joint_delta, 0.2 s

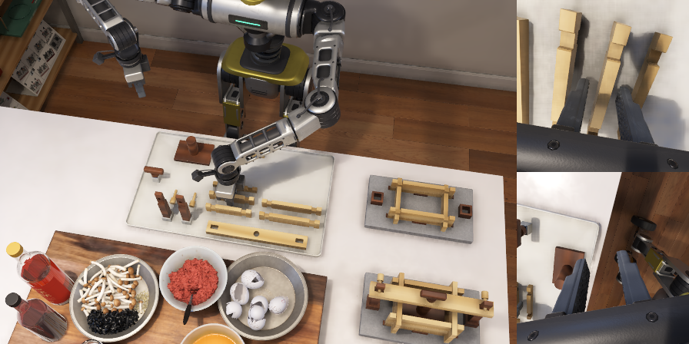R joints 139 62 -124 121 -67 88 -70, 350 -260 223, 0 0 -100, -84 -54 0, 32. L joints 87 14 -103 68 -87 77 -30, 524 63 30, 0 0 -100, -99 -11 0, 31. Torso joints 483. Base. Camera 1197 418 1432, -48 -19 -86, -30 95 -4

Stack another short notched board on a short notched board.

L500500500500500500500473 B500500500
